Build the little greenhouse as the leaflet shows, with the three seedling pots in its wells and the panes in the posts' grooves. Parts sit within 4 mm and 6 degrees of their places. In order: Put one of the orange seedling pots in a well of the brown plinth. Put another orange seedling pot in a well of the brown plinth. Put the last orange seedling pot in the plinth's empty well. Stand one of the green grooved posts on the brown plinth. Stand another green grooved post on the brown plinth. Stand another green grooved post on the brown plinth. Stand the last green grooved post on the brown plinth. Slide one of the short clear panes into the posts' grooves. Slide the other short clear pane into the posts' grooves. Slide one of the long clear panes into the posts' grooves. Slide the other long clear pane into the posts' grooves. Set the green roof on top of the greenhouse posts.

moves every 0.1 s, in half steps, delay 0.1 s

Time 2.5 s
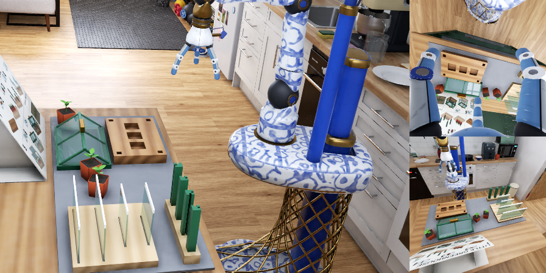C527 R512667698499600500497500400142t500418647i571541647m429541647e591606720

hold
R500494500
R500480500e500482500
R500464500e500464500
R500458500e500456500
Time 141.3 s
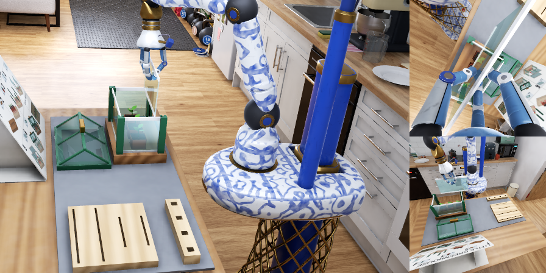C527 R477672688507598480403502476001t500489647i506504646m494504646e538601651

R524518580
R513524552
R506516523
R501504507501500499500
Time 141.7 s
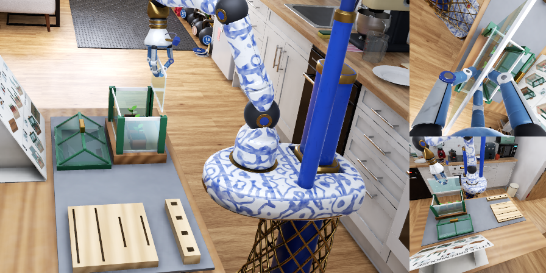C527 R482676703508598480403503476001t500489647i506504646m494504646e532603656

hold
hold
hold
hold
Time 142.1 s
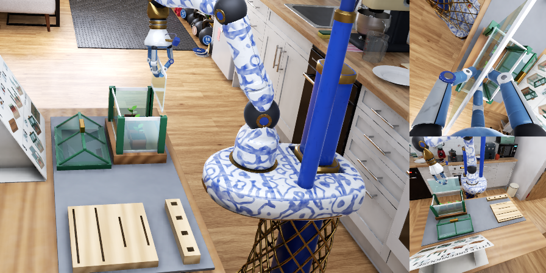C527 R482676703508598480403503476001t500489647i506504646m494504646e531604656

R501502499501498499500
R500508500503496497500
R500516500
R500520500
R500520500
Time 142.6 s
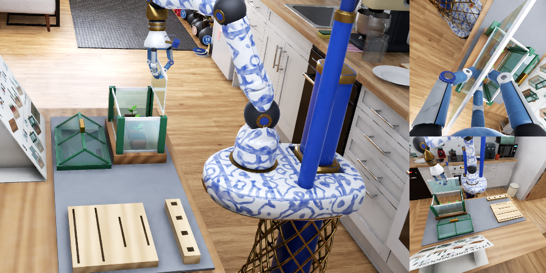C527 R482678703510598482403505475001t500489647i506504646m494504646e530604656

R500518500
hold
hold
R501498499
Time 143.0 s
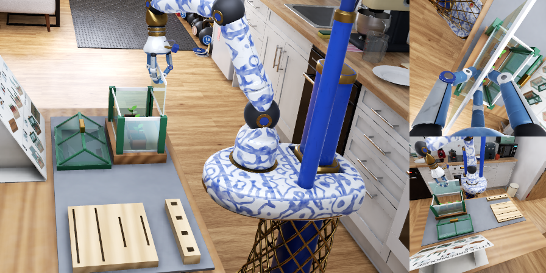C527 R482682703510598482403505475001t500489647i506504646m494504646e529604656

hold
R500502500
R500518500
R500538500
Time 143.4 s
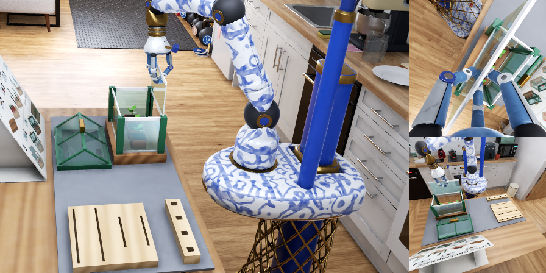C527 R482682703510598482403505475001t500489647i506504646m494504646e529605656

R499560501
R500578500
R501584501
R501582501500500500500
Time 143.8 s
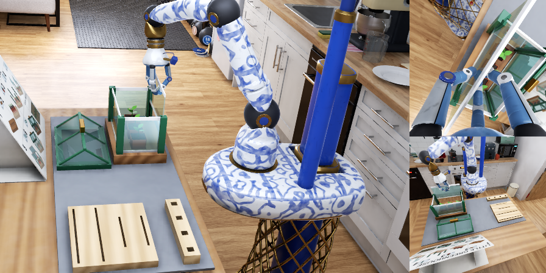C527 R482695703510598481403505475001t500489647i506504646m494504646e525607657

R500568500e466522500
R500550500
R500534500
R501520501
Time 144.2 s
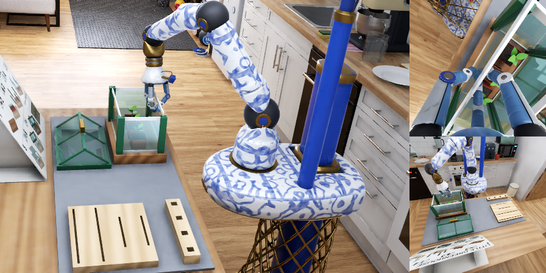C527 R482711703510598481403505475001t500489647i506504646m494504646e518612658

R500510500
hold
hold
Rt500505498i495497497m504497497
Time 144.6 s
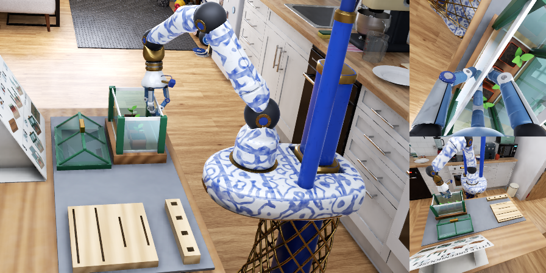C527 R482713704510598481403505475002t500489647i506505646m494505646e517612658

Rt500500501i499500500m500500501
Rt500499500i501500500m499500500
Rt500499500i502501500m499501500
Rt500498499i502501500m499501499
Rt500497499i502501499m498501499
Rt500494499i506503500m493503500
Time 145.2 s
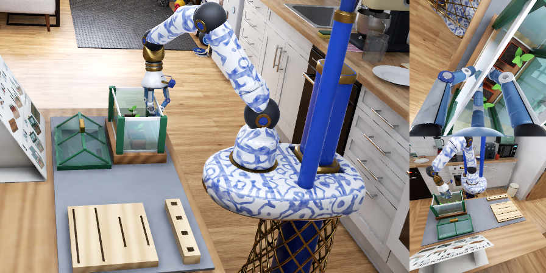C527 R482713704510598481403505475006t500486647i508506646m492506646e517612658

Rt500496500
Rt500499500i505502501
hold
R500490500
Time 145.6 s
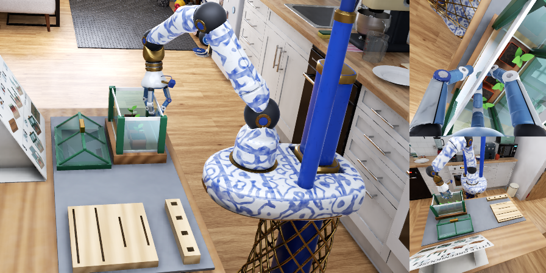C527 R482713704510598481403505475017t500482647i513508646m486509646e517612658

R500470500i501500500
R500444500
R500418500
R500416500
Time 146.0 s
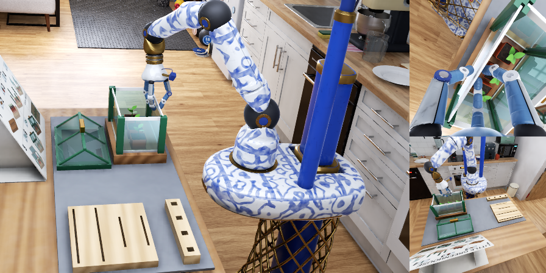C527 R481704704510598482403505475018t500483647i514508647m486509646e520610657

R500434500
R500460500
R500484500
hold
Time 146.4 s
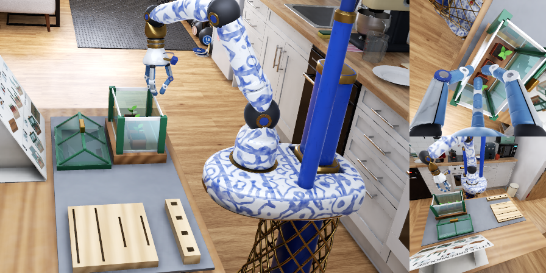C527 R482692703510598482403505475018t500483647i515508647m486509646e526606657

hold
hold
B500493500
B499481501
B498471502
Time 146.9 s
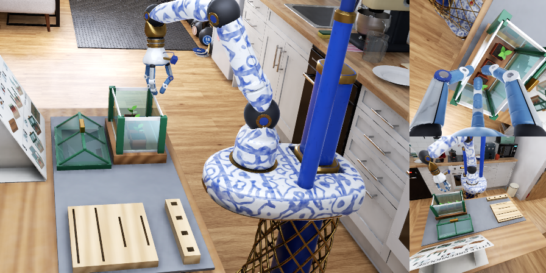C527 R481692704510598482403505475018t500483647i515509647m486509646e526606658

B498469502
B499474501
B499484501
R500498497
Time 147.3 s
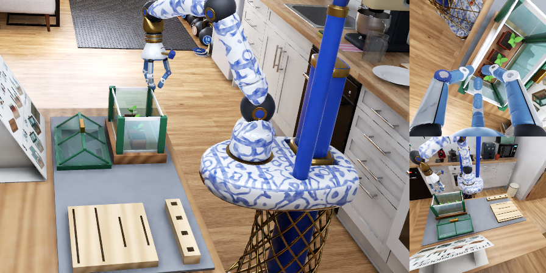C527 R479692716510598481404505474018t500483647i515509647m486509646e524606669

hold
hold
hold
hold
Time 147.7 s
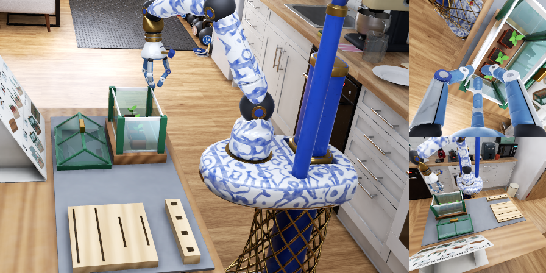C527 R479692717510598482404505474018t500483647i515509647m486509646e524606671

hold
hold
hold
R482500487501500501500t500494500i505503500m494503500
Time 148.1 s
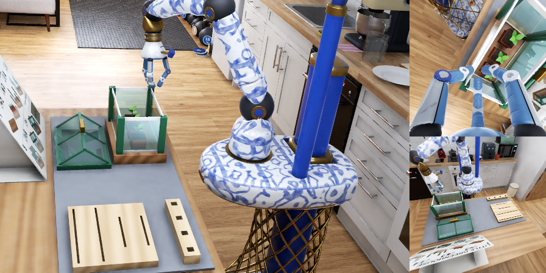C527 R479692717510598481404505474018t500483647i515509647m486509646e524606671

R459502473504500501500t500491500i508504500m492504500
R433504456506500503500i507504500
R412506444509502506500
R402506437510502507500
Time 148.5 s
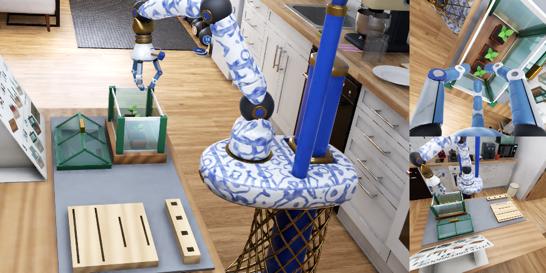C527 R465692709508599486403504475034t500474647i522512646m479512646e519608667

R398508433509502506500
R398510435509500506500
R398512435510500507500e450540465
R401518435510502507500
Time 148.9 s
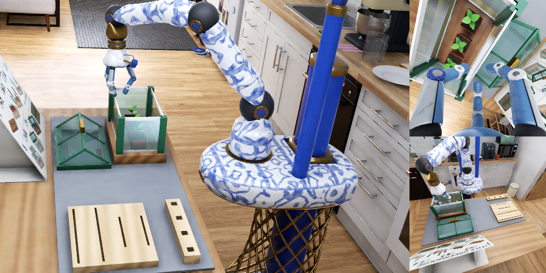C527 R445694697505600492403503475035t500474647i522513647m478513646e512613663

R402530437510502507500
R412550444507500507500
R426564452506500506500
R453562471
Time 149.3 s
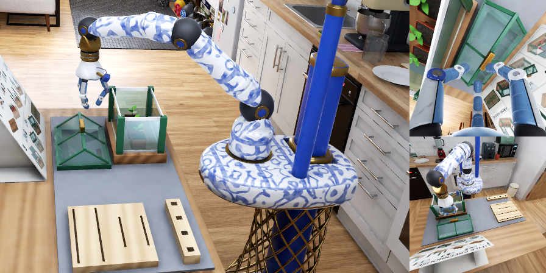C527 R426702684502600498403502476035t500474647i522513647m478513646e500625656

R477554486501500504500
R494530497
R500510500
hold
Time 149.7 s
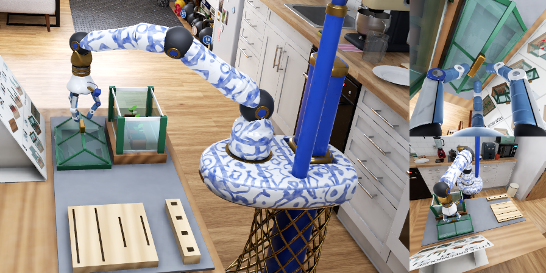C527 R421711681500600500403500476035t500474647i522513647m478513646e495632655

hold
hold
R499520501501502501500
R497542500
R497546500501500501500
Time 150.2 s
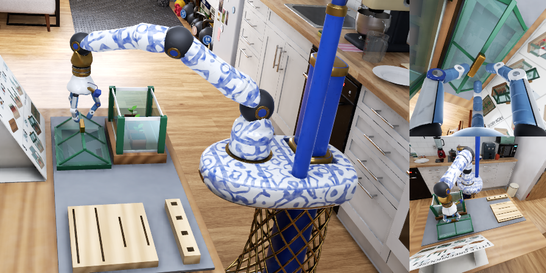C527 R421713682500600500403500477035t500474647i522513647m478513646e495632654

R499536501
R501520501
Re499504493
hold
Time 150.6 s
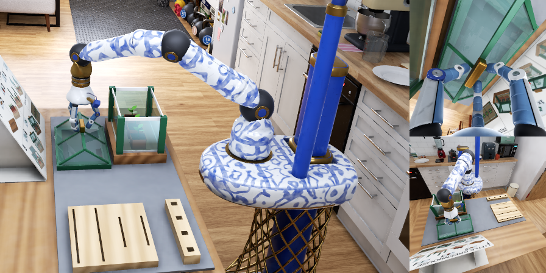C527 R420721682499600501403499477035t500474647i522513647m478513646e493635653

Rt500503500i498499500m502499500
Rt500505500i496498500m504498500
Rt500505500
Rt500505500i496498500m504498500
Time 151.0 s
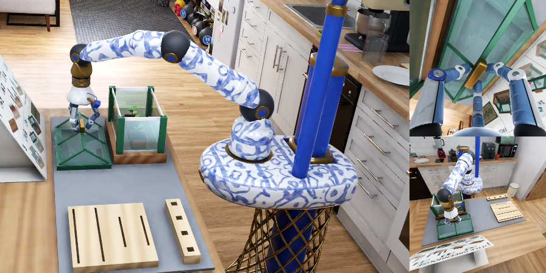C527 R420721682499600501403499477032t500477647i521512647m479512646e493635653

Rt500505500i496497500m504498500
Rt500503500i496497500m504498500
Rt500499500i496497500m504498500
Ri500500499m504497500
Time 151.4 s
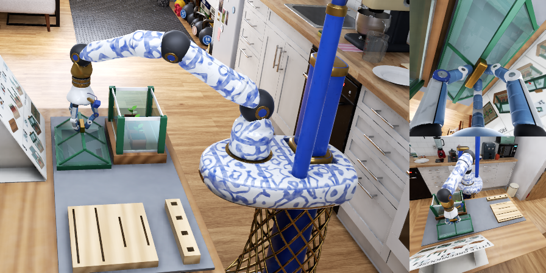C527 R420721682499600501403499477023t500480647i517510647m483510647e493635653

Ri501500499m504497500
Rm504497500
Rm505496499
Rm505496499
Rm506495499
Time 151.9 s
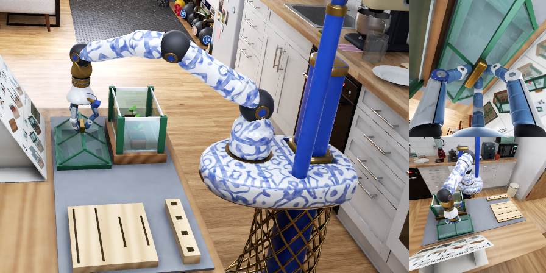C527 R420721682499600501403499477021t500479647i517510646m488508648e493635653

hold
Rm506495499
Rm506494498
Rt500504498i497499499m505495496
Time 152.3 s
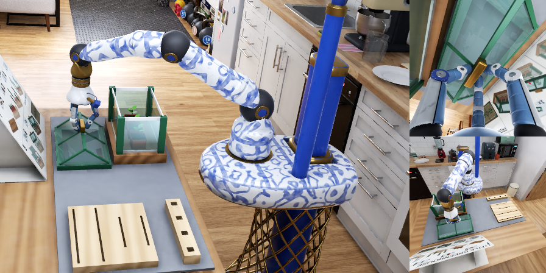C527 R420721682499600501403499477019t500478647i517510646m491508648e493635653

Rt500510496i490495496m512491492
Rt500516493i484491491m518488487
Rt500517492i484491490m518486486
Rt500517492i489492493m514486488
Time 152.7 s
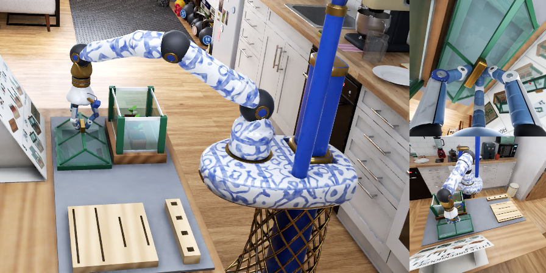C527 R420721682499600501403499477010t500480646i510507643m497507645e493635653

Ri491492495
Ri492492495m513486489
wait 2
R500476500
R500448500m512485489
R500422500
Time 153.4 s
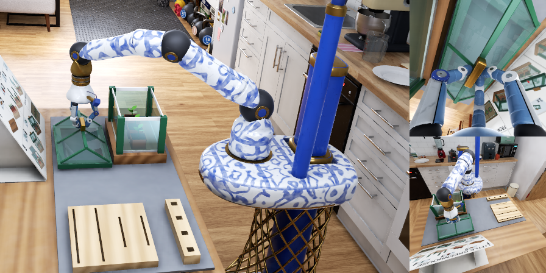C527 R420718682499600501403499477010t500480646i509506643m497506645e494634653

R500402500
R499388501i492492495m511484490
R500382500
R501384501
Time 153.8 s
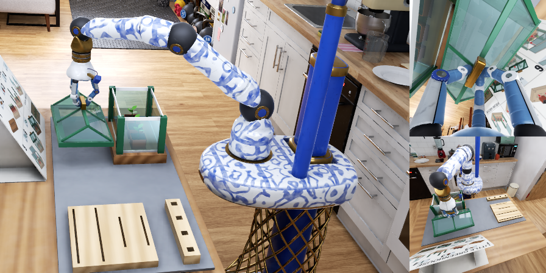C527 R420696682499600501403499477009t500480647i510506643m498506645e497628655

R504386501m510484490
R521396510
R543414517m509483490e527468504
R572444529
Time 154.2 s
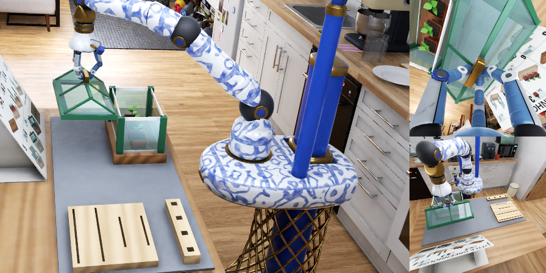C527 R425671684499600501403499477009t500479647i510506643m498506645e502622659

R594478536500500497500
R605502542t500518491i493493495
R605516542
R605524542i494493495m508482489
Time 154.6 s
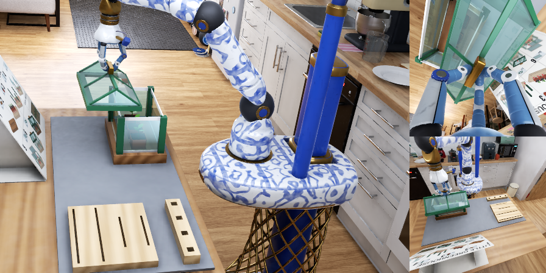C527 R443670691499600500403499477009t500479647i510505643m497506645e516611658

R599524539501500496500
R577518531
R551512520
R527506510i495494496m508482490
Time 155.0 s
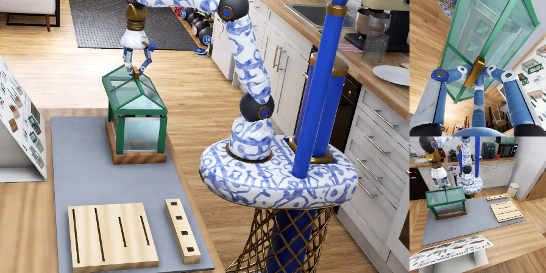C527 R462675698500600500403500477009t500479647i510505643m497505645e532602661

hold
hold
hold
R499498501500504497500
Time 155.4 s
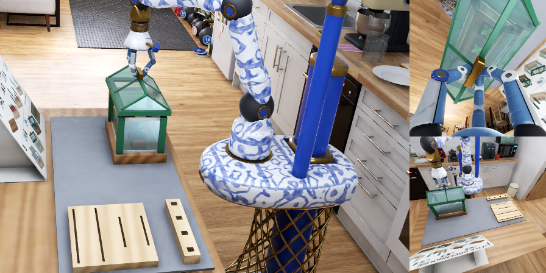C527 R464676699501600501403501477009t500479647i510505643m497505645e535601661

R496502501500506494500t500519490i496494497m507482490
R496506501501506496500
R497508500501504496500
R500512500
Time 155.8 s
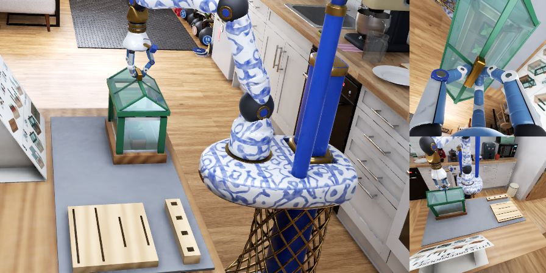C527 R463677699504600501402504481009t500479647i510505643m497505645e532602661

R499520501
R501520501
R501516501e494504492
R500508500
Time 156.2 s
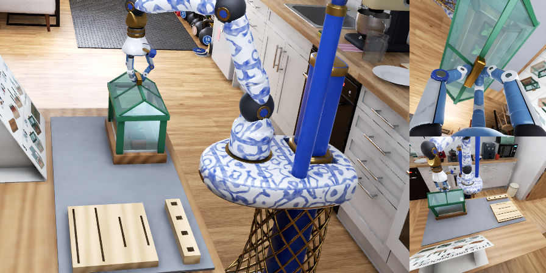C527 R463681700505600501402505481009t500479647i510505643m497505645e530603660

hold
hold
Rt500520490i497493497m506482491
Rt500515493i498495498m508490493
Rt500505498i499498499m502495498
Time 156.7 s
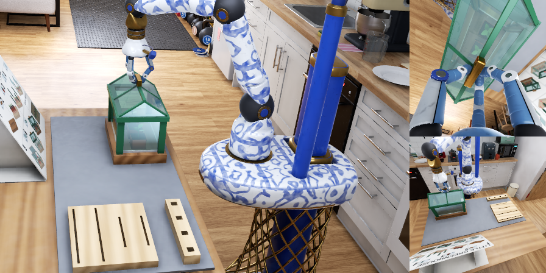C527 R463682700504600501402505481009t500479647i510505643m497505645e530603659

Rt500499500i501500500m499500500
Rt500499500i501501500m498500500
R500500500t500499500i502501500m498501500
Rt500498500i502501500m498501500
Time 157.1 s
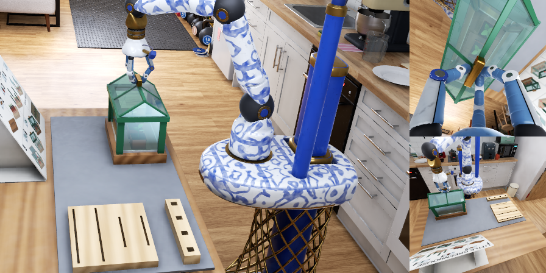C527 R463682700504600501402505481014t500476647i511506644m496507645e530603659

Rt500496499i505503500m493502500
Ri506503502m486505501
Rt500499500i506504503m485505501
Rt500502500m490503501
R500496500t500504500i503502501
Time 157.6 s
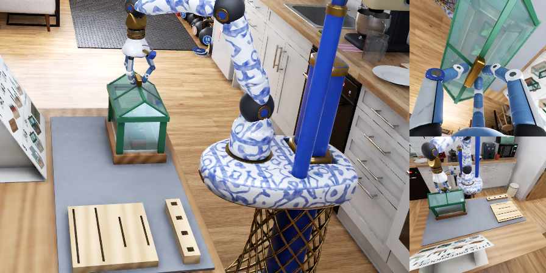C527 R463682700505600501402505481029t500473647i518510646m483511646e529603659

R500480500
R501460499t500498500i504503500m496502500
R504432499t500491500i509505500m491505500
R513410496t500488500i511506500m489506500
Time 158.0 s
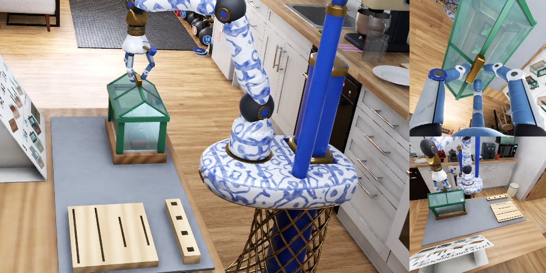C527 R463678700504600501402505481031t500476647i520512646m480512646e531603660

R532410490
R549424481
R551448483
R541470487
